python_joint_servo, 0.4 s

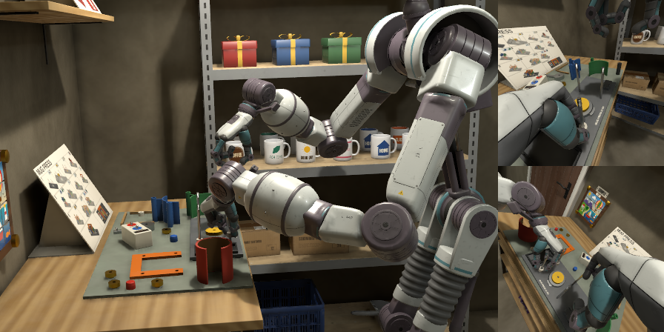R joints 33 42 -21 128 44 -86 18, 569 -191 219, 0 0 -100, 90 44 0, 30, tips 24 23 135, 24 93 137, 8 54 93. L joints 39 25 -38 98 62 -67 2, 599 -32 59, -30 -31 -90, -72 70 0, 5, tips 22 -37 154, 24 -72 156, 8 -55 84. Torso joints 546. Base. Camera 656 1652 623, -7 -97 -22, -100 8 -3
right.servo_j([0.577, 0.735, -0.370, 2.237, 0.762, -1.497, 0.309])
right.gripper.move(0.030)
right.move_thumb(0.024, 0.023, 0.135)
right.move_index(0.024, 0.093, 0.137)
right.move_middle(0.008, 0.054, 0.093)
left.servo_j([0.673, 0.435, -0.669, 1.717, 1.076, -1.171, 0.029])
left.gripper.move(0.005)
left.move_thumb(0.022, -0.037, 0.154)
left.move_index(0.024, -0.072, 0.156)
left.move_middle(0.008, -0.055, 0.084)
torso.move(0.546)
base.move(0.000, 0.000, 0.000)

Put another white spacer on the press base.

right.move_thumb(0.024, 0.024, 0.135)
left.servo_j([0.661, 0.432, -0.674, 1.695, 1.072, -1.148, 0.006])
left.gripper.move(0.000)
left.move_thumb(0.023, -0.044, 0.152)
left.move_index(0.025, -0.065, 0.154)
